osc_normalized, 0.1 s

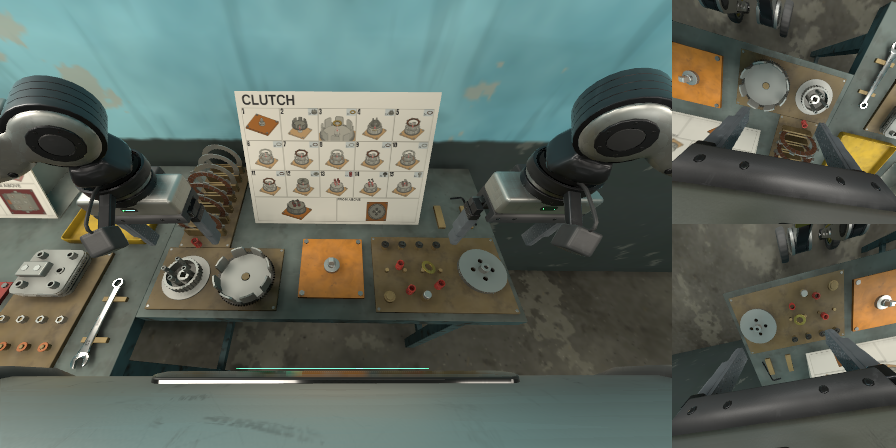R 304 -251 189, 0 0 -100, 1 100 0, 110. L 309 249 182, 0 0 -100, -2 100 0, 92. Base. Head 0 57. Camera 110 0 529, 54 0 -84, 0 -100 0

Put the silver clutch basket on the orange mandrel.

[0.000, 0.000, 0.000, 0.000, 0.000, 0.000, -1.00, -0.022, 0.002, -0.102, 0.001, 0.007, 0.097, -0.23, 0.000, 0.000, 0.000, 0.000, 0.000]
